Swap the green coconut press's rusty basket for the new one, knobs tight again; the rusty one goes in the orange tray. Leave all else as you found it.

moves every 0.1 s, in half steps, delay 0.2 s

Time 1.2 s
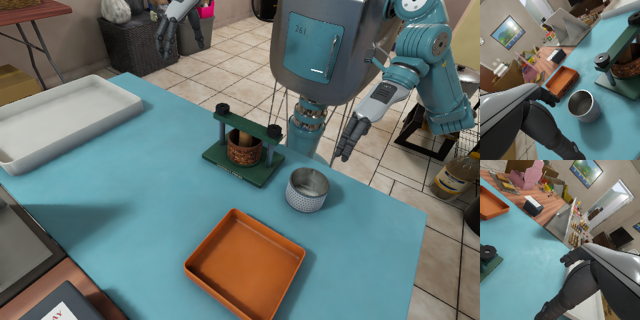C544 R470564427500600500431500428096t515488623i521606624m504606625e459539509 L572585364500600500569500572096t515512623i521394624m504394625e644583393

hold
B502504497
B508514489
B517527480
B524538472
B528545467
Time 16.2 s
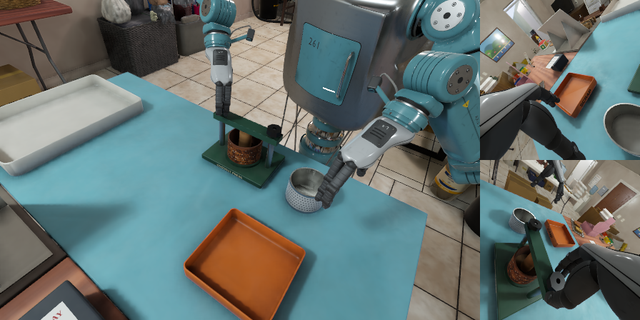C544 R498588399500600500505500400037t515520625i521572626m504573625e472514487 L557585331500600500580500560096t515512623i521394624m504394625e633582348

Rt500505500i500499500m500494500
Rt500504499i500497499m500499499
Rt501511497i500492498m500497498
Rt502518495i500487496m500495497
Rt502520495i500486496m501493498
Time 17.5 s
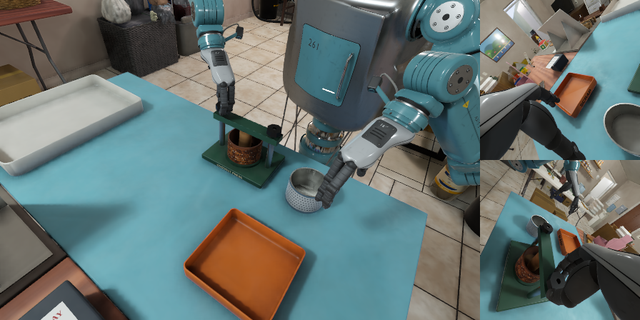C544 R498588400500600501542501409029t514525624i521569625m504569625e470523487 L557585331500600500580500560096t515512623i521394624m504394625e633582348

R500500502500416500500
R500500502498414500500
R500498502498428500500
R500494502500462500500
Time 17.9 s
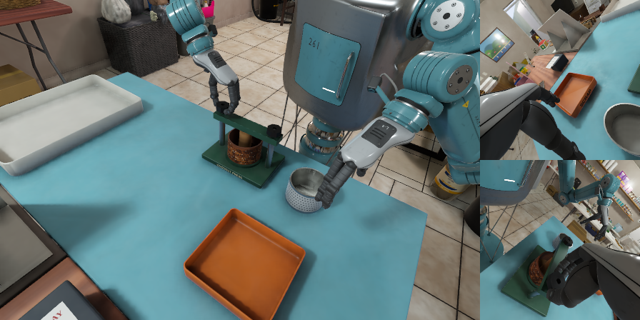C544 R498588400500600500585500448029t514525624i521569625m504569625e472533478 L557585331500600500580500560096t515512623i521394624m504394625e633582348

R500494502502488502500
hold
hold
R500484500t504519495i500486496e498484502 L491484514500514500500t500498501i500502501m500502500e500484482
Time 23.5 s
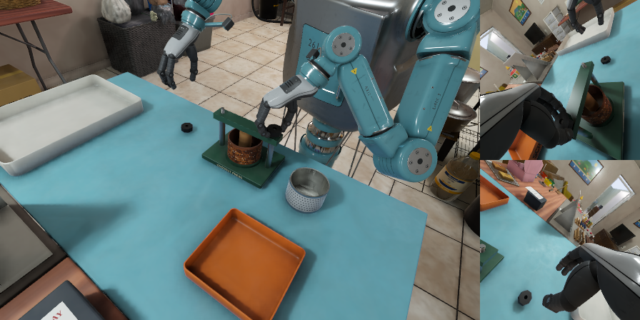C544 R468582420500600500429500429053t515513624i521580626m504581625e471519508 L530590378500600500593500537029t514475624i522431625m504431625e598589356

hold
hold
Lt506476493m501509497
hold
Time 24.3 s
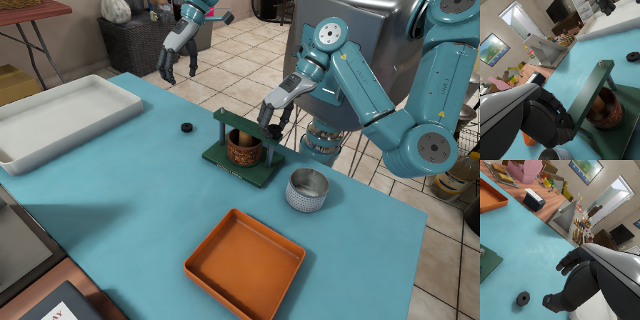C544 R468579420500600500429500429053t515513624i521580626m504581625e471517508 L530589378500600500581500559032t514477624i522430626m504430625e593574343

Lt500501500i500498500m500498500
Lt500502500i500498500m500497500
Lt501508500i500492500m500492500
Lm500494500
Li499495500
Lt501502500
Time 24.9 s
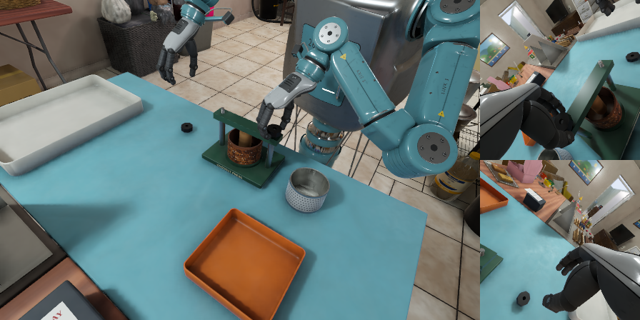C544 R468579420500600500429500429053t515513624i521580626m504581625e471517508 L530589378500600500581500559045t514483624i522423626m504422625e593574343

hold
hold
L496500497
L492500490e500486490
L482500490e495478487
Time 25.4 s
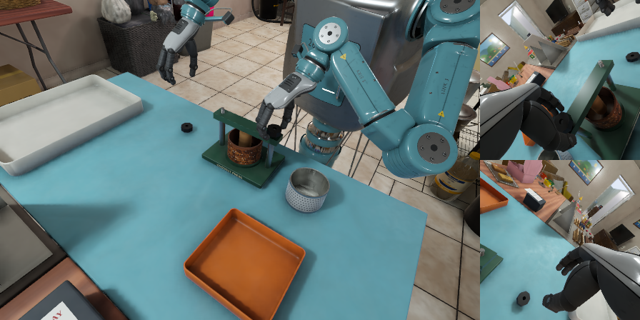C544 R468579420500600500429500429053t515513624i521580626m504581625e471517508 L529590378500600500581500559048t515485624i521422626m504422625e593574343

L473500503e477474491
L463500509e468470496
L459500502e470472496
L462500488t501495500e482480496
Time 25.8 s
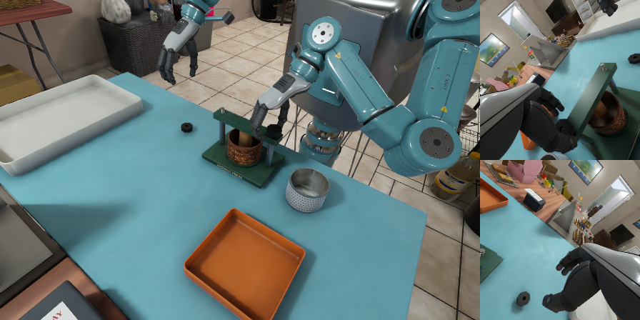C544 R468579420500600500429500429053t515513624i521580626m504581625e471517508 L524590378500600500581500559052t515489624i521422626m504422625e589569341

L471500474t500494500
L483500464t498493500
L498500459
L512500460t495497500
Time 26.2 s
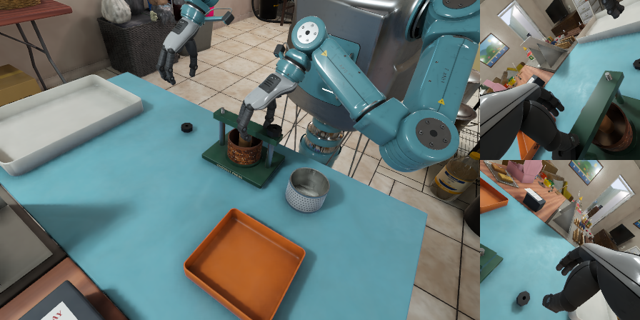C544 R468579420500600500429500429053t515513624i521580626m504581625e471517508 L518589375500600500581500559049t519486625i521422626m504422625e586566341

L527502467t494500500
L537502481t494503500
L541502498t495505500
L540502514t497507500
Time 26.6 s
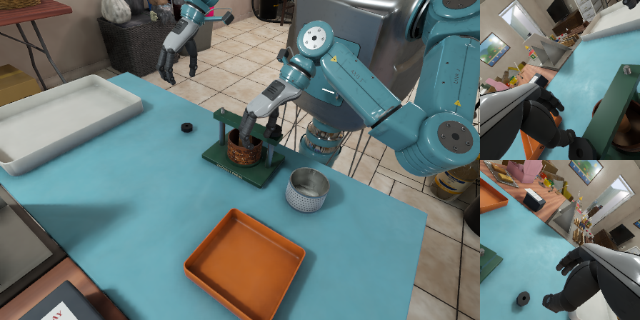C544 R468579420500600500429500429053t515513624i521580626m504581625e471517508 L521589368500600500580500559042t516478624i521422626m504422625e592565337

L531502527t500508500
L519502535t502508500
L504500540e471500510
L488500540t505504501e460488508
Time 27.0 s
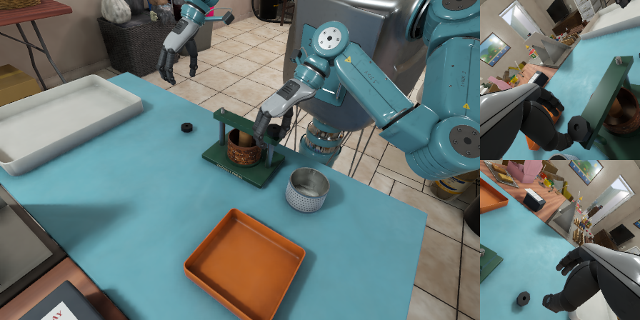C544 R468579420500600500429500429053t515513624i521580626m504581625e471517508 L528589372500600500581500559048t509484624i521422626m504422625e596566337

L473498531t505501501e454478507
L464500517t506499500e459472502
L461500502t505497500e469472500
L464498486t504495500
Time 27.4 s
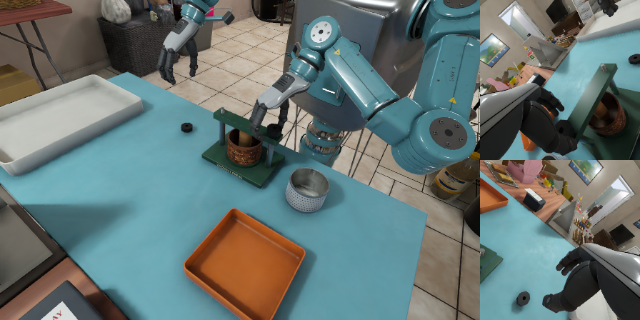C544 R468579420500600500429500429053t515513624i521580626m504581625e471517508 L524589378500600500581500559054t514491625i521422626m504422625e588563338

L473498474t502494500
L483500464t500494500
L498500461t498494500
L514500462t495496500
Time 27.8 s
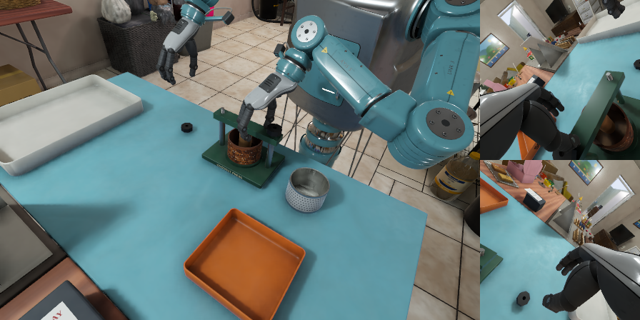C544 R468579420500600500429500429053t515513624i521580626m504581625e471517508 L518589374500600500581500559050t521486625i521422626m504422625e587560337

L529500469t494499500
L539502481t493502500
L543504499t494505500
L540502516t496507500
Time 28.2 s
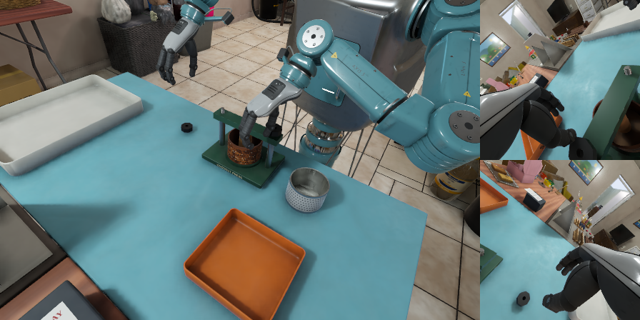C544 R468579420500600500429500429053t515513624i521580626m504581625e471517508 L522589368499600500580500559041t516478624i521422626m504422625e594559334

L531502529t499509500
L519500537t501508500
L504500542t503507500e469504514
L487500542t506504501e458502518
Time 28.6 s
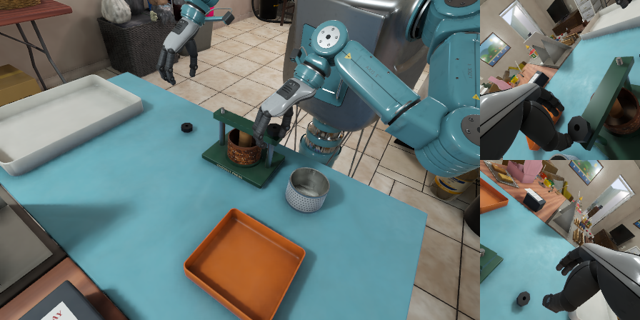C544 R468579420500600500429500429053t515513624i521580626m504581625e471517508 L528589371500600500581500559048t509485624i521422626m504422625e596560334

L473500531t507501501
L466500517t506498501
L463500503t505496500
L466500487t503494500
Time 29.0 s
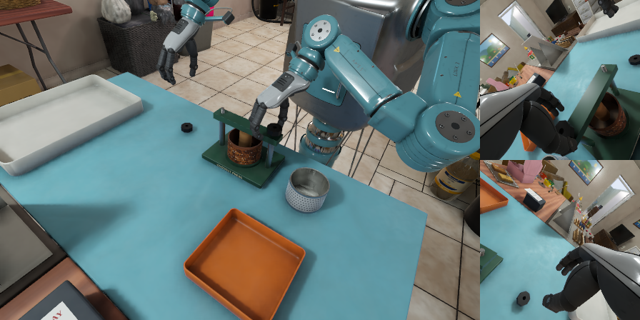C544 R468579420500600500429500429053t515513624i521580626m504581625e471517508 L524589378500600500581500559055t515491624i521422626m504422625e588561337

L473500474t502493500
L483500464t500493500
L498500459t498494500
L516500462t495496500
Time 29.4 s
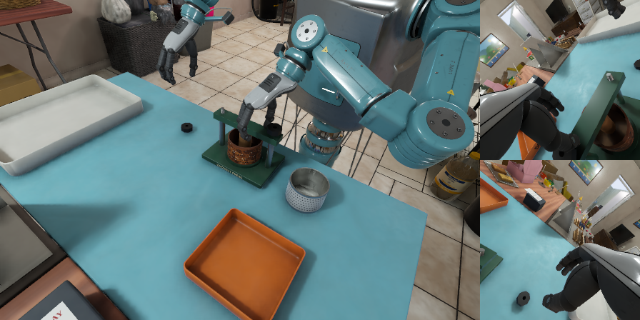C544 R468579420500600500429500429053t515513624i521580626m504581625e471517508 L518589374500600500581500559049t521486625i521422626m504422625e587560337

L530500472t494499500
L538502483t493502500
L543502501t494505500
L540502516t496507500
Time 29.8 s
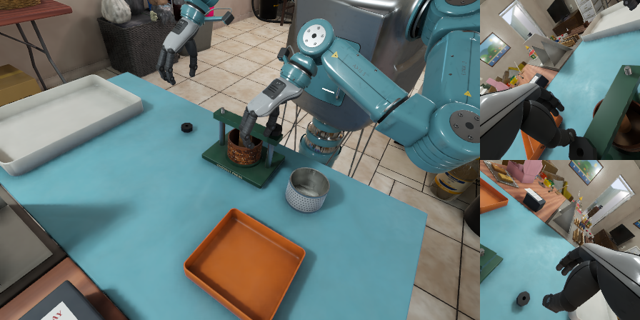C544 R468579420500600500429500429053t515513624i521580626m504581625e471517508 L522588368499600500580500559041t516478624i521422626m504422625e594559334

L531502529t499509500
L517502538t501509500e482504507
L503500544t504507501
L488500540t506505501
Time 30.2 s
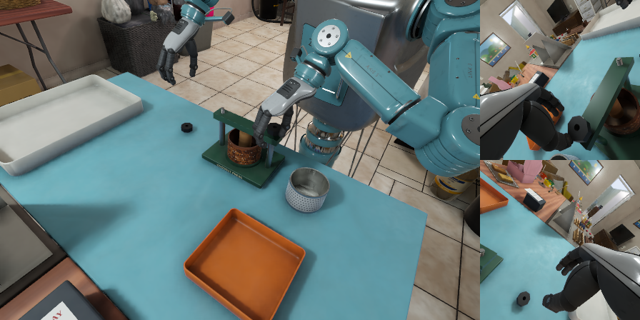C544 R468579420500600500429500429053t515513624i521580626m504581625e471517508 L528589372500600500581500559048t509484624i521422626m504422625e596560334

L473500531t507501501
L466500517t506498500
L461500502t505496500
L464500486t503494500
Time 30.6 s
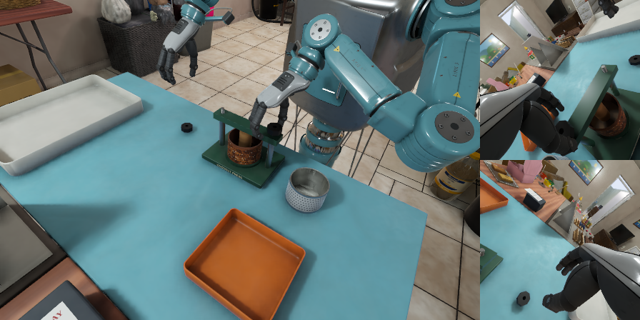C544 R468579420500600500429500429053t515513624i521580626m504581625e471517508 L524588378500600500581500559055t515491624i521422626m504422625e588561337

L473500472t501495500
L487500465t500496500
L502500460t498497500
L518500463t496499500
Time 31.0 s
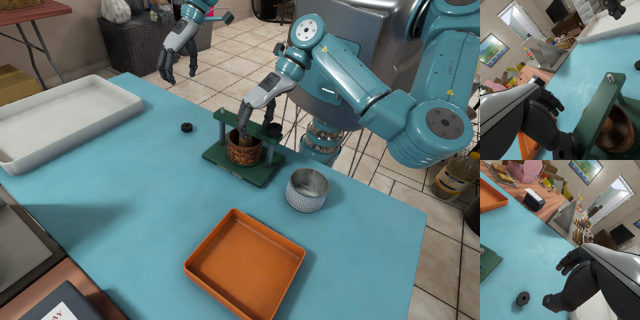C544 R468579420500600500429500429053t515513624i521580626m504581625e471517508 L518588374500600500581500559048t520484624i521422626m504422625e587560337

L530502473t495501500
L540502482t495503500
L551502490t497505500e546492483
L552502505t499506500e537494487
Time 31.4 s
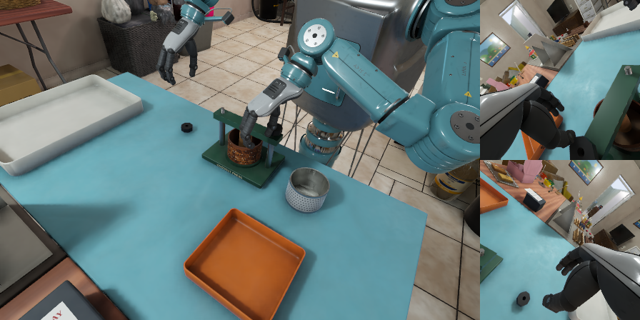C544 R468579420500600500429500429053t515513624i521580626m504581625e471517508 L522588367500600500581500559043t515480624i521422626m504422625e595559334

L541500527t500504500e511502498
L523500546t501502500
L500500557
L490500549t501500500e447500518
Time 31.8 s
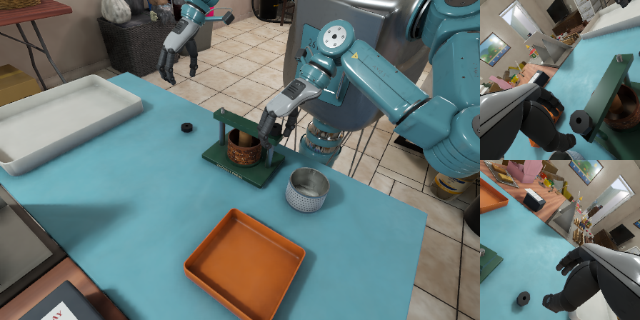C544 R468579420500600500429500429053t515513624i521580626m504581625e471517508 L531588372499600500581501559049t514485624i521422626m504422625e598559333

L492498527
hold
hold
hold
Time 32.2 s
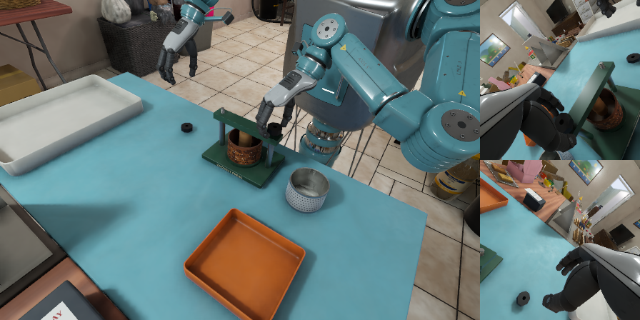C544 R468579420500600500429500429053t515513624i521580626m504581625e471517508 L530588378500600500581500559049t515485624i521422626m504422625e591559335

L500502500500494500500t500498500i500503500m501503500
L500502500500488500500t500495500i500506500m501505500e487492502
Lm500505500
Lt500496500i500506500m500505500
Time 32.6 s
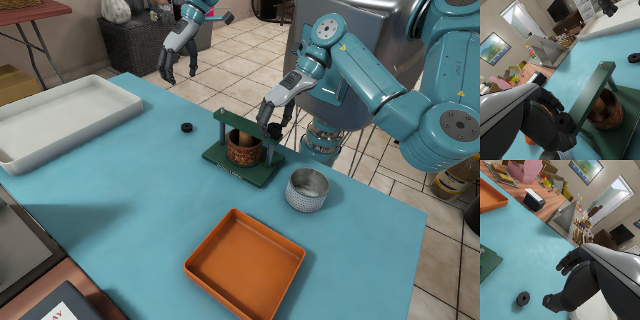C544 R468579420500600500429500429053t515513624i521580626m504581625e471517508 L530588378500600500578500562045t515484624i521424626m504424625e590559335

Lt500496500i500506500m500505500
Li500506500m500505500
Lt500496500i500501500m500505500
Lt500496500m500500499
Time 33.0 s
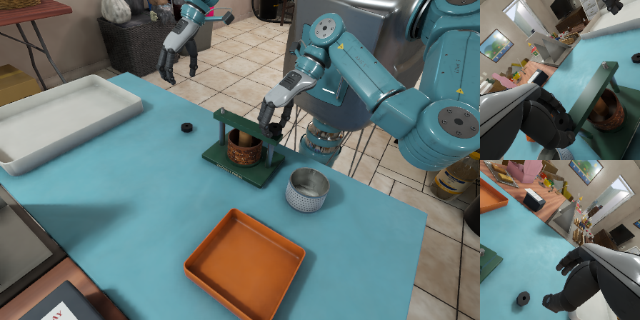C544 R468579420500600500429500429053t515513624i521580626m504581625e471517508 L529588378500600500577500563034t515479624i521430626m504430626e589558335

Lt500501500i500503499m500501499
Lt500494499i500508498m500504499
Lt501487497i500513497m500507498
L500500500500494498500t502481495i499515496m500508498
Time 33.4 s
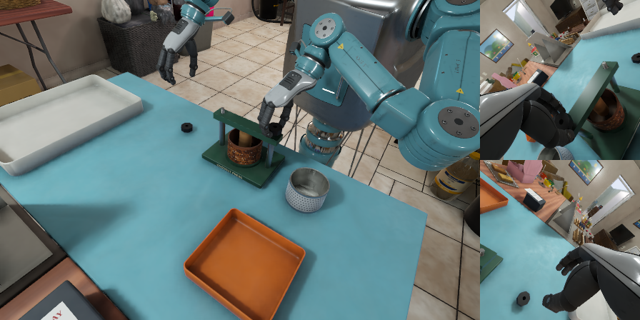C544 R468579420500600500429500429053t515513624i521580626m504581625e471517508 L529588378500600500578500563033t515478624i521431626m504430625e589558335

L502500502500470498500e466474505
L499500504500444500500t502482495i499514496m500508497e434416503
L500500502500426500500i500515496e416374509
L500500500500410500500t502483496e410368529
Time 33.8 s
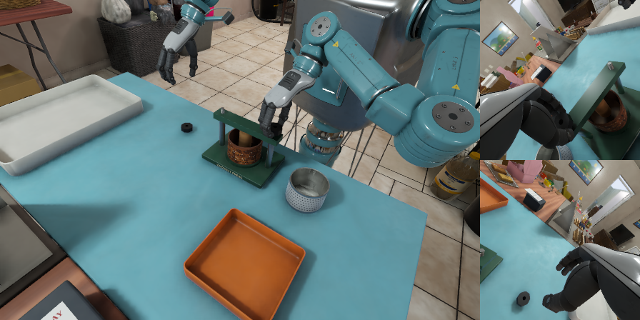C544 R468579419500600500429500429053t515513624i521580626m504581625e471517508 L529588378500600500564500577030t515476624i521432625m504431625e583551336

L500500500500396498500m501508498e415390546
L502498500500390498500e430420551
L502498500500400500500e450440545
L502496502500438500500e474456527
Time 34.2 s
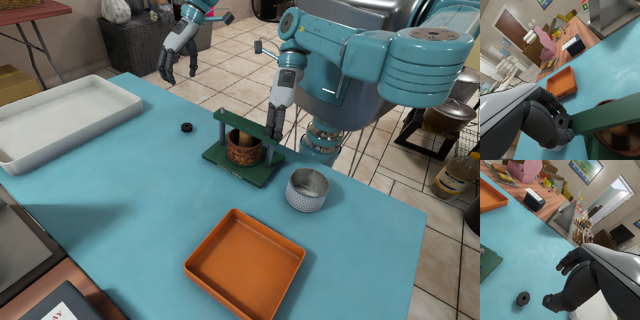C544 R468579420500600500429500429053t515513624i521580626m504581625e471517508 L529588378500600500499500600030t515476624i522432625m504431625e567529343

L500492502500476500500
Le497484505
hold
hold
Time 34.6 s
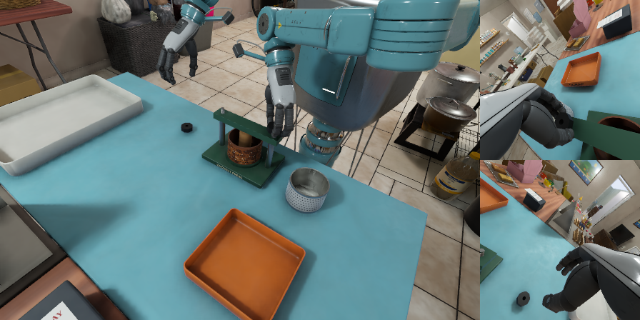C544 R468579420500600500429500429053t515513624i521580626m504581625e471517508 L529588377500600500472500596030t516476624i522432625m504431626e563523347

R502500498 L500496502
R519502488500498500500 L500484502e502478502
R542502474500494500500 L504468499500502500500e507448504
R568502455500492500500 L519460475500514500500e533420490
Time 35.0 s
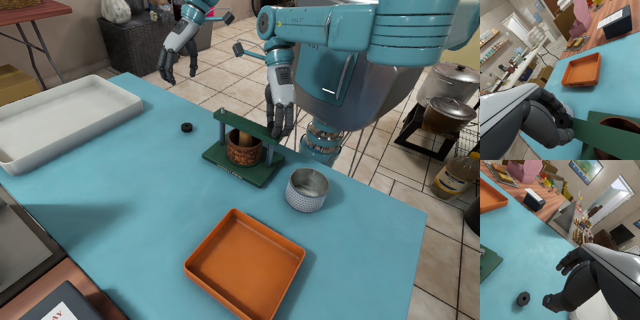C544 R469579419500600500430500429053t515513624i521580626m504581625e471517507 L529586377500600500472500596030t516476624i522432625m504431626e563521347

R587504442500490500500 L540462445500526500500e566424467
R597506434500488500500 L560476414500536500500e605452438
R600506433500486500500 L572490400500544500500e637480422
R600506433500486500500 L577498395500548500500e660500427
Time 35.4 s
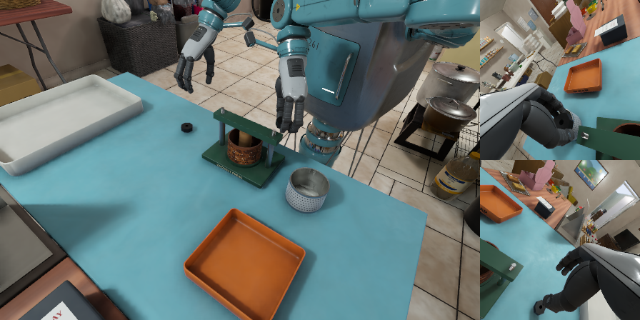C544 R486580408500600500435500424053t515513624i521580626m504581625e471516491 L537579367500600500488500599030t516477624i522433625m504432625e576507341

R599506435500488500500 L577500393500548500500e684518438
R594512438500488500500 L572500388500548500500e705532458
R585518444500490500500 L566502385500548500500e710558484
R557530463500492498500e518510451 L568518398498546500500e698590508
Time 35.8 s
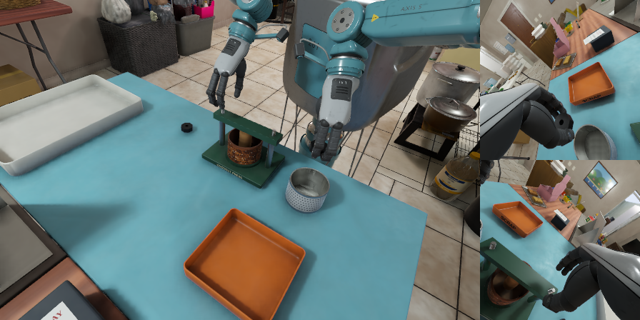C544 R506582394500600500442500419053t515513624i521580626m504581625e476516470 L552579345500600501523500597029t516477624i522433625m504432625e613510327

R528534481e512522470 L573536415498542500500e678602530
R509526496 L563562440498532498500
L541582461498520498500
L519590479498510500500
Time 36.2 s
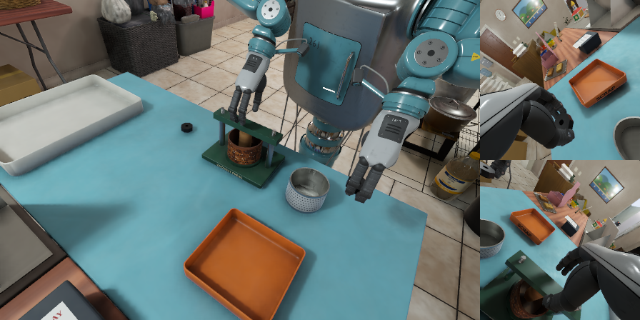C544 R514588389500600501445501417053t515513624i521580626m504581625e479520461 L565587327500600501550499587029t516477624i522433625m504432625e649527331

L509594494
L502594500e478518489
L500592500e470520486
L500582500e470522488
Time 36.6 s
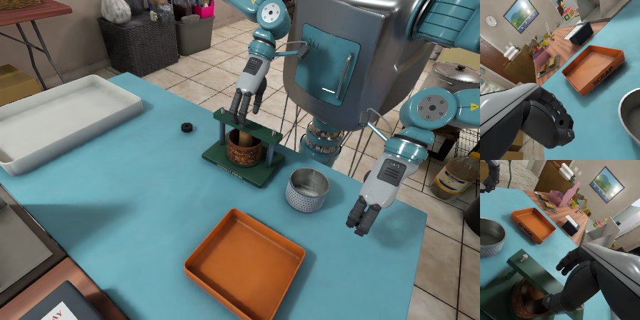C544 R514588388500600500445501417053t515513624i521580626m504581625e479520461 L568606325500600500554500584029t516477624i522433625m504432625e649532331

L500566500e471520490
L500548502
L500534502
L500516500
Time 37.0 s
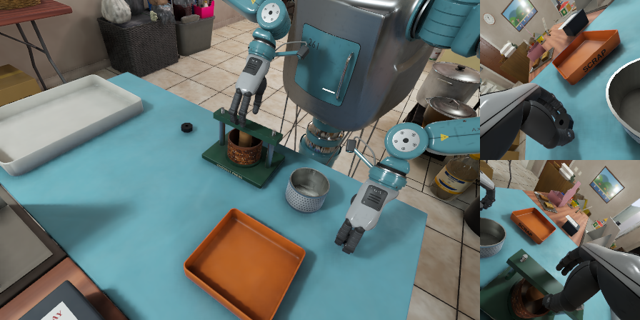C544 R514588388500600501445501417053t515513624i521580626m504581625e479520461 L568619325500600500554500584029t516477624i522433625m504432625e644535330

hold
hold
L500500500
hold
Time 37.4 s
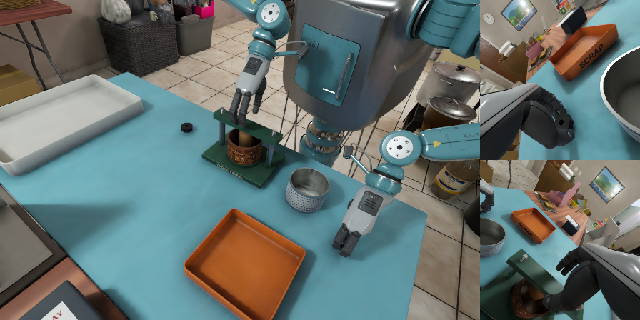C544 R514588388500600501445501417053t515513624i521580626m504581625e479520461 L568622325500600500554500584029t516477624i522433625m504432625e642537329

R500508500t500506500i500495500m500495500 Lt500490498i499507498m500504498
R500520500 Lt500501500i500501500m500501500
R500530498i500495500m500495500 Li500499500m500499500
R500532500t500504500i500495500m500495500 Lt500501500i500498500m500498500
R500522500498500502500t500504500i500495500m500495500 Lt500501500i500497500m500497500
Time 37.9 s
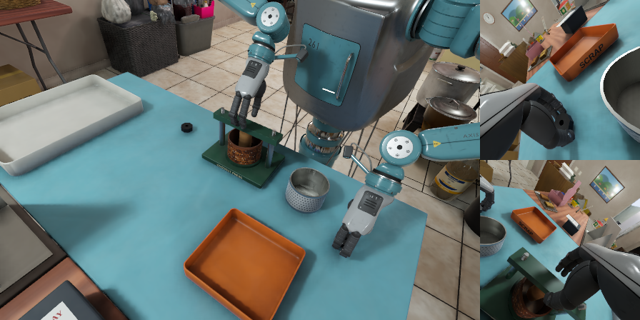C544 R514591388500600501445501417043t515518625i521576626m504576625e479522461 L568622325500600500554500584032t515479624i522432626m504432625e642537329

R502510500t500504500i500494500m500495500 Lt500502500i500497500m500497500
Rt500504500i500494500m500495500 Lt500508500i500490500m500491500
Rt500504500i500494500m500495500 Li499490500m500490500
Rt500505500i500500499m500498500 Lt500505500
